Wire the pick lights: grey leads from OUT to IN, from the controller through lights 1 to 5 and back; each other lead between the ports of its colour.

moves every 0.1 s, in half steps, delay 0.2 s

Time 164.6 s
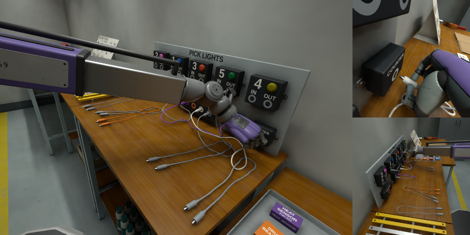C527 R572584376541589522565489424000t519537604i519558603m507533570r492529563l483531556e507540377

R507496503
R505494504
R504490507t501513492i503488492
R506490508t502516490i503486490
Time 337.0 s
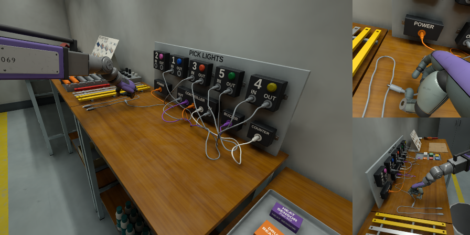C527 R441584468477590538590505542008t517529604i518567605m506536587r491531579l482532570e419534412

R489544527t501502499i501498499r500500499
R493542519t501509495i502491495m500499497r500499496l501500498
R494536509t500501500i500499500m500500501r500500499l500500501
R498530501t500503498i500496498m500499499r500500499l501500500
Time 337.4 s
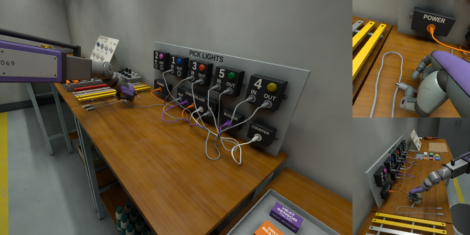C527 R439592474477590536590505543002t518533603i519564604m506536586r491531578l482532570e418541418

R500522500t501508497i502492496m500499496r500499496l501500497
R501514497t501510495i502490494m500498496l502499496
Rt500496503i499504503m500501502r500500501l500501502
Rt499494503i498506504l500501502
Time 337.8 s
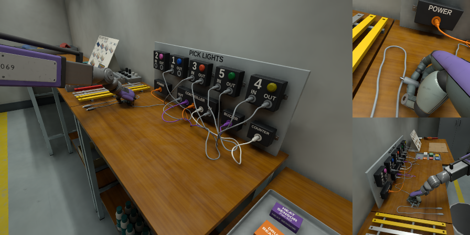C527 R438597474477590537590505543000t518537602i520559601m506535583r492530575l483532567e418545418

Rt499501501i499500502m500501503l500501504
Rt501514494i502489495m500499498r500500497l501500499
Rt502524486i504480487m500498496r500499496l501499496
Rt503525482i505478483m500498496
